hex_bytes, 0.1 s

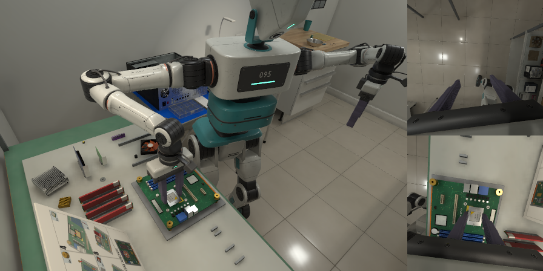R -59 646 483, 1 100 -1, -80 0 -60, 43. L 641 505 788, 0 100 0, -67 0 -74, 90. Base. Camera 703, 4 63 78, 100 -7 0

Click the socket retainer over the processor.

7FF800840800800800BDE8008008008008008004CF800800800
